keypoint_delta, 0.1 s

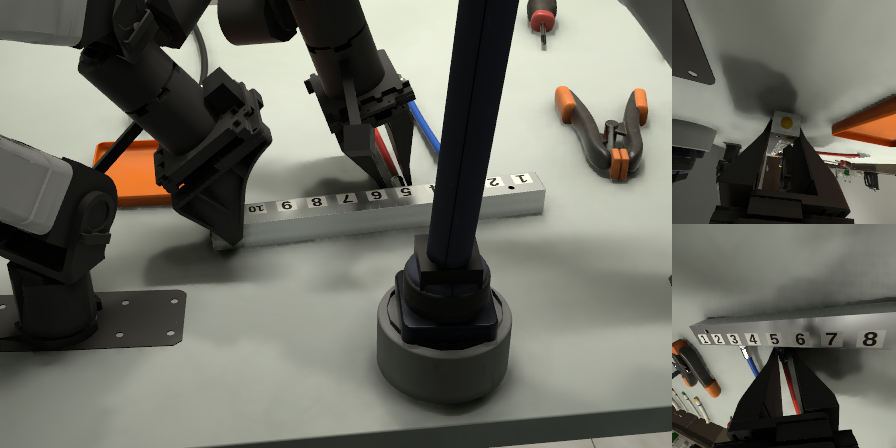R 50 558 859, 31 95 7, -93 32 -19, 18. L -99 560 800, 60 79 12, -18 -1 98, 30. Camera 578, 0 58 82, 100 1 0

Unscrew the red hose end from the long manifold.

R518497504472513493461504491 L500500500502500490498500510
